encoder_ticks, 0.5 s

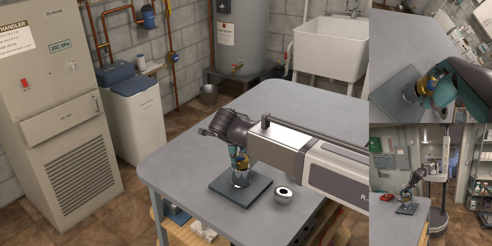R joints -8 89 120 -37 -85 78, 682 -14 998, -7 -2 -100, 35 -94 0, 52, tips 16 14 122, 24 82 123, 6 81 123, -8 28 65, -17 31 57. Torso joints 708. Camera 75 590 1678, 71 -47 -53, -59 -80 -9
1952,3063,120,1630,1075,2938,52,16,14,122,24,82,123,6,81,123,-8,28,65,-17,31,57,708

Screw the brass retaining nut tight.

2064,3062,42,2001,1449,2051,54,15,13,122,24,83,123,6,82,123,-9,30,74,-17,31,63,708
